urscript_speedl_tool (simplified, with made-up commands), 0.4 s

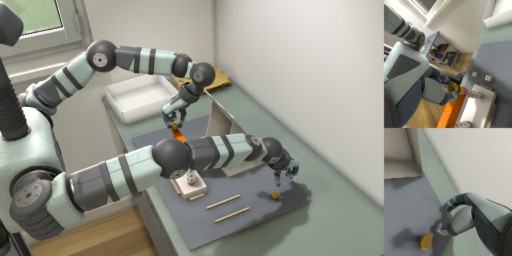R 226 816 844, 0 100 0, 76 0 65, 39, tips 12 13 105, 20 65 105, 5 65 105, -8 34 55. L -102 669 956, -1 100 0, 100 1 -1, 11, tips 13 -23 104, 13 -56 105, 5 -38 53, -8 -36 46. Base. Camera 1629, -4 58 81, 100 7 0

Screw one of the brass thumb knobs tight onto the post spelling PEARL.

right: speedl(in_tool([-0.001, 0.000, 0.000, 0.00, 0.00, 0.00]), a=5)
right: rq_move(131)
right: set_thumb([0.000, 0.000, 0.000])
right: set_index([0.000, 0.000, 0.000])
right: set_middle([0.000, 0.000, 0.000])
right: set_ring([0.000, 0.000, 0.000])
left: speedl(in_tool([-0.001, -0.002, 0.000, 0.00, 0.00, -0.44]), a=5)
left: rq_move(208)
left: set_thumb([0.000, 0.010, 0.001])
left: set_index([-0.001, -0.013, 0.002])
left: set_middle([0.000, 0.000, 0.000])
left: set_ring([0.000, 0.000, 0.000])
set_base([0.000, 0.000, 0.000])
